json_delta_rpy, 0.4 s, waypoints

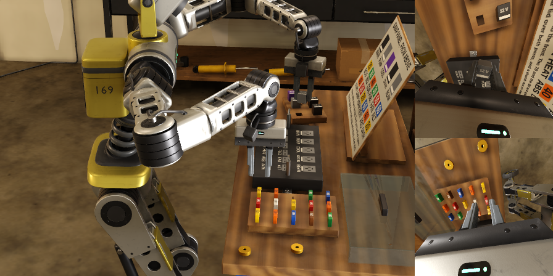R 303 -328 148, 0 0 -100, -99 13 0, 26. L 476 149 123, 0 0 -100, 91 -40 0, 27. Base. Camera 160 -1653 913, 2 89 -46, 100 -2 0

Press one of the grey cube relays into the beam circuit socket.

{"right": {"position": {"x": 0.0, "y": -0.1, "z": -0.2}}, "left": {"position": {"x": -8.3, "y": -119.9, "z": -0.9}, "rotation": {"roll": 0.2, "pitch": 0.1, "yaw": -31.5}, "grip": 0.00}}
